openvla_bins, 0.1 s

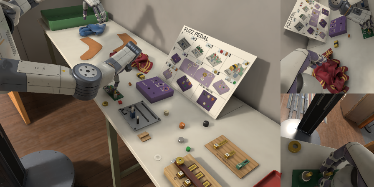R -144 -20 1034, -1 80 60, -100 4 -7, 10, tips 15 34 124, 24 58 126, 6 60 126, -10 41 64, -21 39 57. L -262 -409 1155, -1 80 60, -86 -31 41, 96, tips 15 12 123, 21 -106 124, 4 -106 125, -13 -107 122, -28 -104 102. Base. Camera 627, 1 -80 -60

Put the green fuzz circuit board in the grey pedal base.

130 123 123 128 134 132 0 128 128 128 128 128 128 128 128 128 128 128 127 128 129 127 128 128 128 128 128 128 255 128 128 128 128 128 128 128 128 128 128 128 128 128 128 128 128 128 128
